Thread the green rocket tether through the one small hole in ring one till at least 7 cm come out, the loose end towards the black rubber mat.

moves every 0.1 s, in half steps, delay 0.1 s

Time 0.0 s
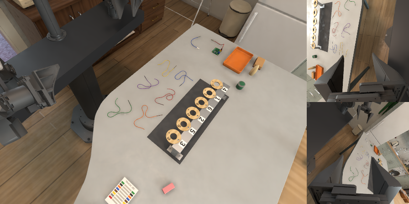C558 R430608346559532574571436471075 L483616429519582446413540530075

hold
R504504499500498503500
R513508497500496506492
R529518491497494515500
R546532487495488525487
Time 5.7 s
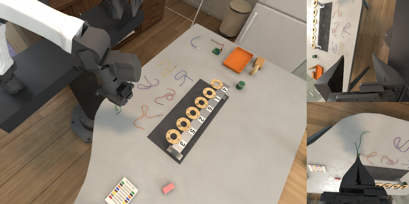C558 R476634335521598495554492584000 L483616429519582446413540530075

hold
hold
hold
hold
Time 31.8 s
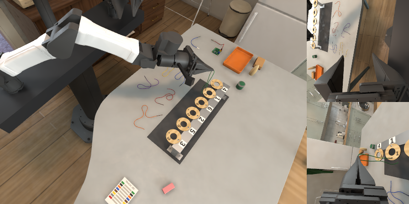C558 R565615360597518516486597479000 L483616429519582446413540530075

R500544500
R500544500
R500544500
R499542498
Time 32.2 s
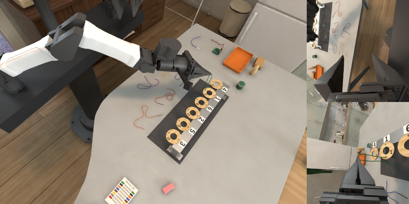C558 R565621360597518516485597479000 L483616429519582446413540530075

R499540498
R500540497
R499542496
R499544496
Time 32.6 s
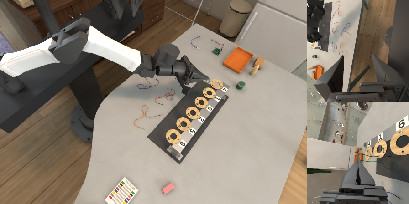C558 R565628360597518516485597479000 L483616429519582446413540530075

R499544496
R499542496
R500540494
R500536494
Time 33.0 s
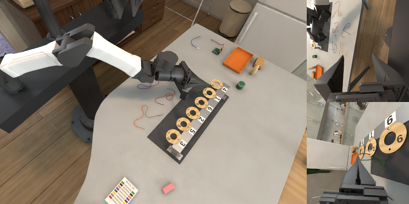C558 R565636360597519516485597479000 L483616429519582446413540530075

R500526497
R502518499
hold
hold
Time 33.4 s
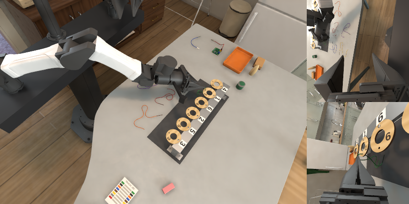C558 R565640360597519516485597479000 L483616429519582446413540530075

hold
hold
R500504497500500500510
hold
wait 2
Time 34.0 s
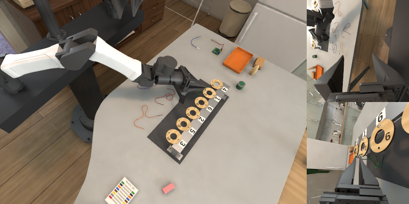C558 R565639359597519516485597480010 L483616429519582446413540530075

hold
R495504497500500503500
R487502498499500508508
R475498495500500518500
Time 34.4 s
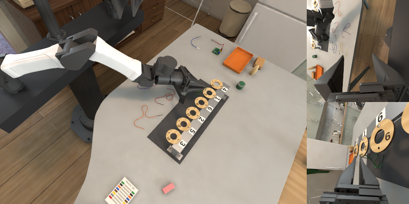C558 R565640359597519516484597479010 L483616429519582446413540530075

R461502491501502528509
R446492496500502534500
R436476489500504537506
R431460490499504535500
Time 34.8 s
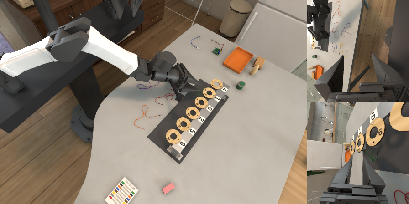C558 R558639360593534516469593480027 L483616429520582446413540530075

R433452492499504533500
R441454495501504528500
R448462497501504526500
R462474498500502518500
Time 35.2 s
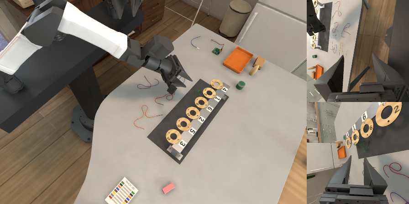C558 R544630358582556514447583481033 L483616429519582446413540530075

R473484499499500511500
hold
R494492502
hold
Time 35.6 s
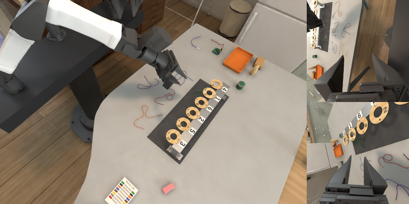C558 R540628358578562513441578481033 L483616429519582446413540530075

hold
hold
hold
hold
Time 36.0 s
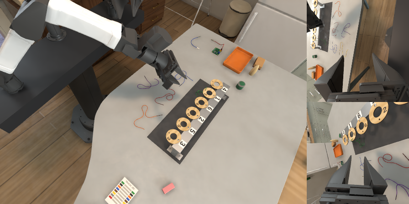C558 R540629358578562513441578481033 L483616429519582446413540530075

hold
hold
hold
hold
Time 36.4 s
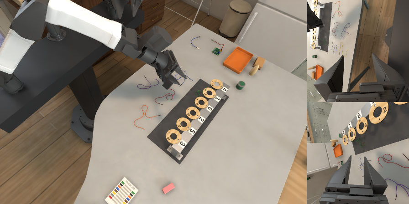C558 R540629358578562513441578481033 L483616429519582446413540530075

done
